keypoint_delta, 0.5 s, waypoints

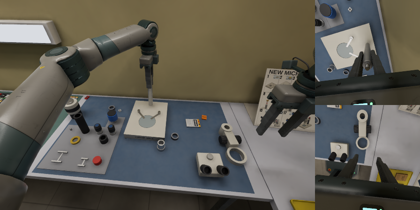R 376 366 289, 0 100 0, 100 0 -9, 60. L -41 402 630, 0 100 0, 23 0 97, 25. Base. Camera 580, 0 66 75, 100 0 0

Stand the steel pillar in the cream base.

R500500500 L499500499510500459490500542 B500500500
